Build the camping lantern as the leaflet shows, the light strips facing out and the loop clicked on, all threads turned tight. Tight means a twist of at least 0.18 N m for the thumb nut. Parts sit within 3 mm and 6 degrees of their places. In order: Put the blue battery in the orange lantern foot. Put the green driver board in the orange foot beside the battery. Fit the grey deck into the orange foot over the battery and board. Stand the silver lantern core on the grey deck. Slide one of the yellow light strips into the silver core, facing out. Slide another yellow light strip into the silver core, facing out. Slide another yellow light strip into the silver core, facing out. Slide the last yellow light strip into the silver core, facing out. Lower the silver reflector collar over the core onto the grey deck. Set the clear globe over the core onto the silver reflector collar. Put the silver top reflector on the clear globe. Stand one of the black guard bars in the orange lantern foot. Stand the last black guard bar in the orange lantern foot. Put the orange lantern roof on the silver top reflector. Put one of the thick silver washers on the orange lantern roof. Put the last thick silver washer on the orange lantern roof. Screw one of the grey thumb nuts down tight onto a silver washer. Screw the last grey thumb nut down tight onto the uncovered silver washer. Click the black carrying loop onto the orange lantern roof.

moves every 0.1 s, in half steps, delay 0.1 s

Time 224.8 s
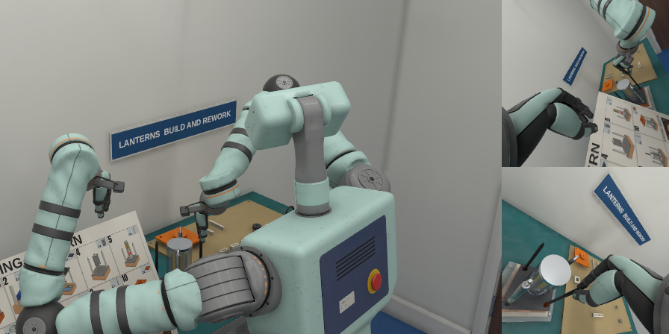C523 R483696615500600504471496595000t513529605i514543605m506537557e527616643 L436656565501598517495517402009t513471605i518450605m504450606e424680500

R506498502497500503500
hold
hold
hold
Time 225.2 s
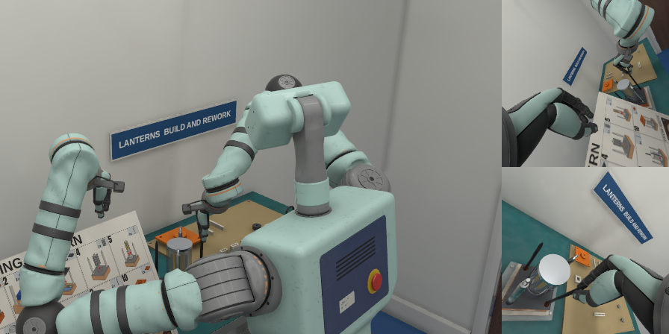C523 R484696615498600502471497596000t513529605i514543605m506537557e529616645 L436656565501598517495517402009t513471605i518450605m504450606e424680500

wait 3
R503498497
R504500495
hold
hold
